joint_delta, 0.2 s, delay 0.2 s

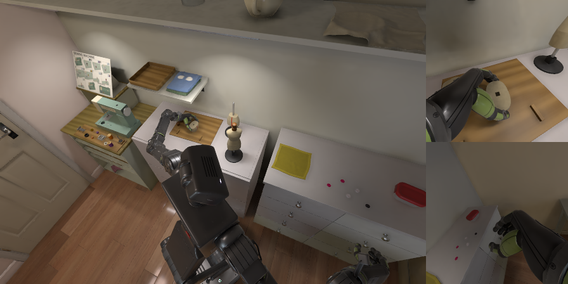R joints 5 48 49 130 53 -94 78, 403 -459 339, 70 42 -58, 51 -86 -1, 27, tips 15 26 124, 21 68 126, 4 68 125, -12 68 121, -28 71 110. L joints -18 58 40 58 99 -66 -19, 339 659 54, 25 -51 -82, -89 -45 1, 75, tips 15 -2 125, 24 -92 125, 6 -93 125, -10 -42 56, -22 -41 51. Torso joints 473. Base. Camera -50 -282 1147, 30 53 -80, 82 -57 -7

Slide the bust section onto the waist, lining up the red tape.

R500500500500500500500501t500500500i500501500m500500500r500500500l500500500 L501512514481511478494521t500515498i500485498m500485500r500500503l500500503 B500500500
